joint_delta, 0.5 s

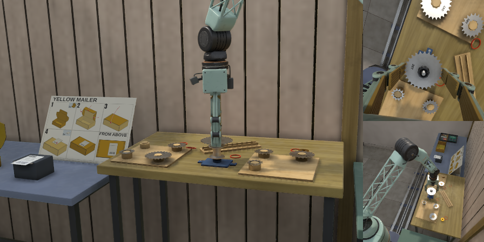R joints 35 43 106 0 31 -51, 651 -434 100, 0 0 -100, 27 -96 0, 109. Torso joints 229. Base. Camera 228 912 463, 37 -90 -21, -93 -37 -4

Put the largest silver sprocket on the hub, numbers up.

R500508502500488500491 B500500500
